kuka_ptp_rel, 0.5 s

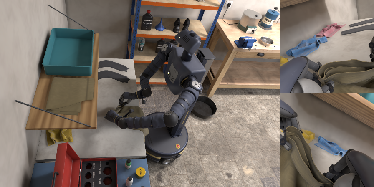R joints 28 3 -64 108 -37 -94 79, 511 41 868, 52 6 -86, 82 -33 47, 0, tips 16 35 125, 22 50 126, 3 47 126, -12 47 122, -27 49 109. L joints 95 42 -125 78 -6 34 112, 595 141 873, -13 -42 -90, -62 74 -26, 0, tips 24 -55 118, 21 -71 125, 5 -40 122, -12 -55 122, -27 -87 110. Torso joints 655. Base. Camera 849 1088 2204, -28 -62 -73, -95 28 13

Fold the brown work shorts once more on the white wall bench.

R: PTP_REL {A1 9.79, A2 3.67, A3 -9.22, A4 -0.05, A5 8.67, A6 -5.95, A7 9.41}
R: SET_thumb({thumb_x 0.9, thumb_y 1.9, thumb_z -1.0})
